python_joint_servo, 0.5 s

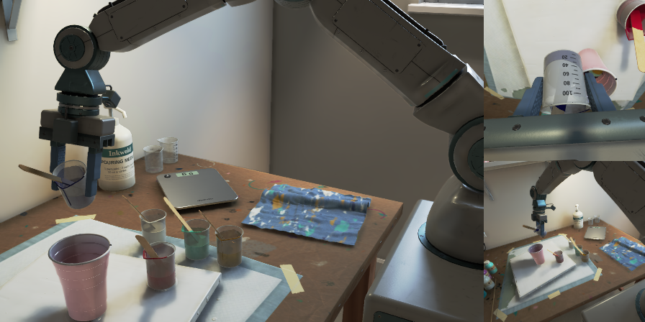R joints -8 46 18 71 -1 59 -82, 658 242 214, 1 22 -98, -98 -21 -6, 52. Torso joints 524. Camera 35 798 562, 45 -82 -36, -88 -48 0
arm.servo_j([-0.137, 0.807, 0.312, 1.247, -0.020, 1.026, -1.437])
arm.gripper.move(0.052)
torso.move(0.524)

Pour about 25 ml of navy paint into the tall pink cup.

arm.gripper.move(0.050)
